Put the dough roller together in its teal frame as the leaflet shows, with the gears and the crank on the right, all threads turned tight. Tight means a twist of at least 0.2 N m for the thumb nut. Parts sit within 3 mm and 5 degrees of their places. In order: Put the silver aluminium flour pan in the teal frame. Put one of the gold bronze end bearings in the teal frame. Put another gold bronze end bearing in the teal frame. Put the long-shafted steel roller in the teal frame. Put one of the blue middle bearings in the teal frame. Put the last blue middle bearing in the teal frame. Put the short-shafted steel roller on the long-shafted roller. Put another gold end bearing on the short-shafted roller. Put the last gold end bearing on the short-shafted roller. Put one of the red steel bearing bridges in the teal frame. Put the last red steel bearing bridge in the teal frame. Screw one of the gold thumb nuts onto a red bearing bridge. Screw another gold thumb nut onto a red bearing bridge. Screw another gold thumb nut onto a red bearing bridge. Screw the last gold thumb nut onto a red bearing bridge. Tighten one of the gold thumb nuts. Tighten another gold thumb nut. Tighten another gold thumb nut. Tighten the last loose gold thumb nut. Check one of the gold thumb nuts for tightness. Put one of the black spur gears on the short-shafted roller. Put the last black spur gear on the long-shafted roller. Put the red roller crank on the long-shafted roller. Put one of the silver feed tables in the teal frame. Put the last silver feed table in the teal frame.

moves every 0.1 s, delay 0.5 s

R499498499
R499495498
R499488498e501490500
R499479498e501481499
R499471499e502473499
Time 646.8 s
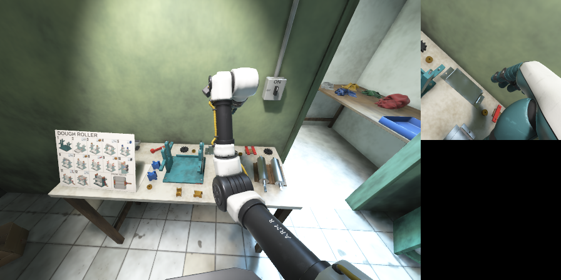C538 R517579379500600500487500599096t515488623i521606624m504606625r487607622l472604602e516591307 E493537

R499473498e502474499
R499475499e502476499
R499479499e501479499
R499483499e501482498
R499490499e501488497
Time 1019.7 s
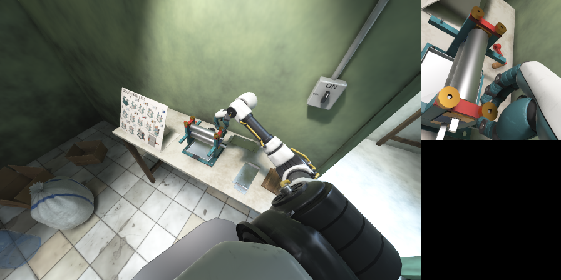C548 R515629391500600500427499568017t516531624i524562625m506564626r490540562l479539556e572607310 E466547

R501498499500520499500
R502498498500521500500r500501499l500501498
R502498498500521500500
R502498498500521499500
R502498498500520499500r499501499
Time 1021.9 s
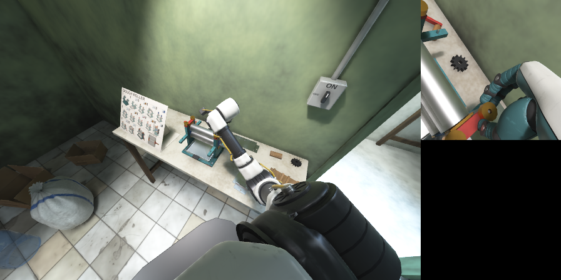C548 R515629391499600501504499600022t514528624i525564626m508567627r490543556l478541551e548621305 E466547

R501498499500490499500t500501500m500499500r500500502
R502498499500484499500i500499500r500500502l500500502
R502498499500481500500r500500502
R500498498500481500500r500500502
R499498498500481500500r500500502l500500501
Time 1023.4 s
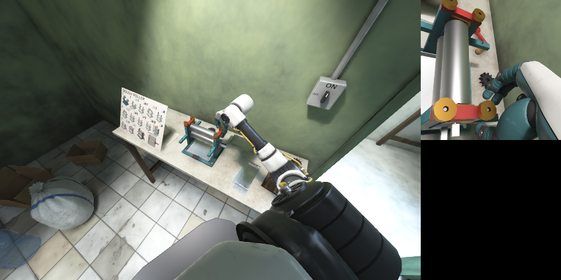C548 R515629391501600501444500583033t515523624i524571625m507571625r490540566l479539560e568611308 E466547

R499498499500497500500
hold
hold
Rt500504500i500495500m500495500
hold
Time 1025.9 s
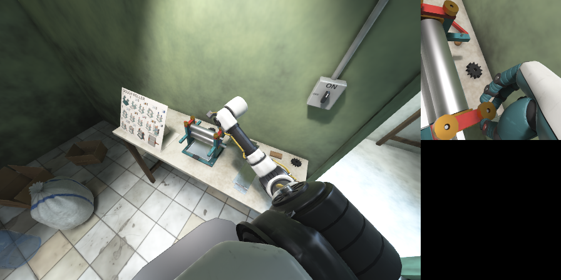C548 R515629391500600501477499597017t511531624i525562625m505563625r490540559l479540553e559617306 E466547

R500498499500506499500t512528488m499485493r499501499l500501499
R500498499500505499500
R500498498500504500500
R500498498500502500500
R500498499500499500500t512529488i495484494r500501500
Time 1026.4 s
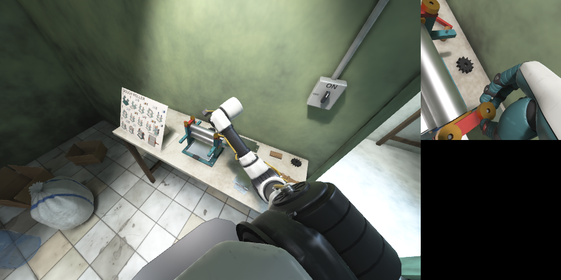C548 R515629391500600501493499600017t511531623i525562625m506563625r490542557l479541551e552620305 E466547

hold
hold
hold
hold
Rt508520493i498489496m500490496
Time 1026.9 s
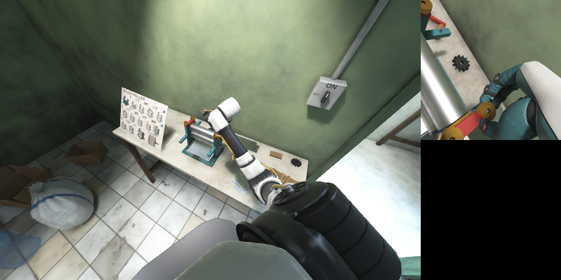C548 R515629391500600501499499600017t512531623i525562625m506563625r490542556l478542551e549620305 E466547

Rt502505499i500497499m500498499
Rt500499500i500502500m500501500
Rt500497500i500504500m500504500
Rt500494500i499506500m500506500r500499501l500500501
Rt501493500i499507500m500507500r500498503l500499503
Rt502495500i500504500m500504500r500499503l501497504
Rt502498501r500499506l500499504
Rr500499505l500499502
Rr500500504l500500502
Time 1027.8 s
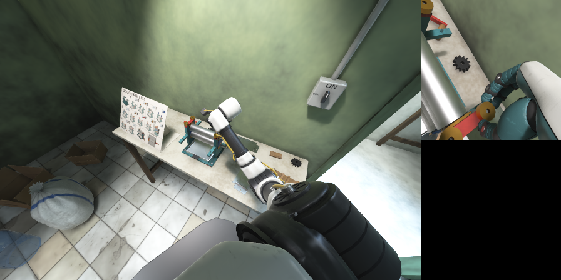C548 R515629391500600501498499600022t513528624i524566626m506565625r490543556l478542551e550620305 E466547

Rt500501500r500500502
Rr500500502l501500502
hold
Ri500499500m500499500r500500502l501500502
R497484499500498500500r500499501l500500502
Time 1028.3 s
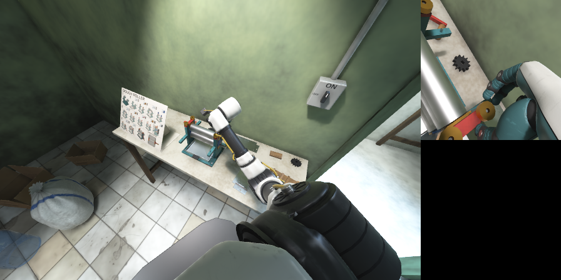C548 R515629391500600501498499600034t515522625i524571625m506571625r490541562l478540555e549620305 E466547

R493464500500495500500
R481457503500490500500
R467466506500486499500
R457479508500483499500
R455488509500482500500
R457494509500482500500
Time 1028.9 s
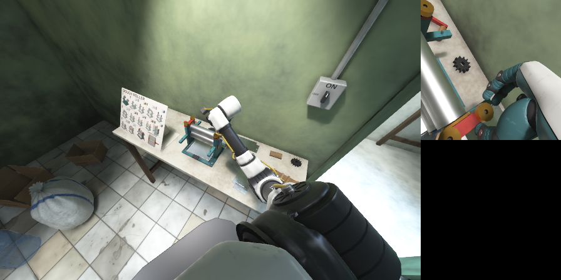C548 R514625391500600500496500600033t515523625i524570625m506570625r490540566l479539559e549620306 E466547

R459497508500482500500
R459500508500482500500
R458503508500481501500
R458508508501482501500
R460512507501483500500
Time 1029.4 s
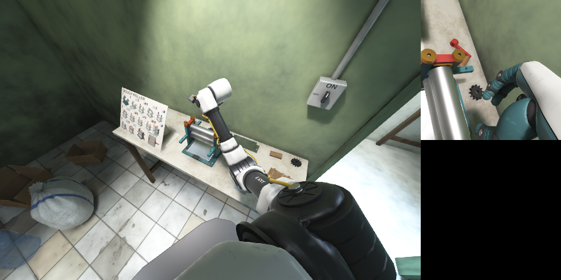C548 R497613395501600500470500595032t515523625i524570625m506570625r490540566l478539559e532614315 E466547

R468516505500487500500
R477518503500490500500
R488518501501493501500
R495517500501496501500
R499516499500498500500
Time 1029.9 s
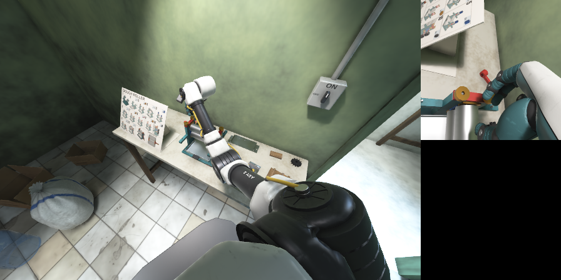C548 R475616400500600500440500580032t515523625i524570625m506570625r490540566l478539559e516608318 E466547

R500514498
R499509498
hold
R500500498
hold
